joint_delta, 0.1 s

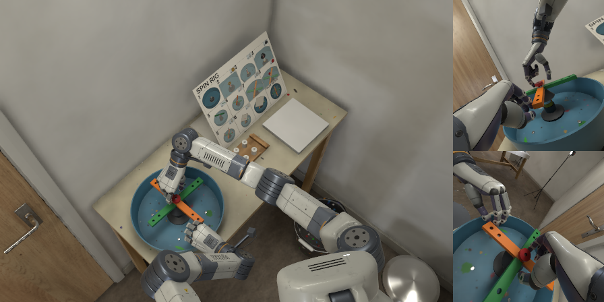R joints 61 12 -37 43 75 -91 -84, 650 -118 134, 0 0 -100, -17 99 0, 29, tips 15 17 124, 16 80 126, 7 43 74, -10 40 66, -21 39 60. L joints 83 -14 -139 94 -164 101 -26, 521 -85 105, 67 -9 -74, -74 -20 -64, 3, tips 15 -38 124, 21 -56 125, 4 -56 125, -12 -56 122, -27 -58 109. Torso joints 766. Camera 88 241 1470, 35 -39 -85, -74 -67 0

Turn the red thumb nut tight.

R511495500476499500485499t500500500i500498500m500500500r500500500l500500500 L500499500501500502500500t500500500i500500500m499500500r500500500l500500500
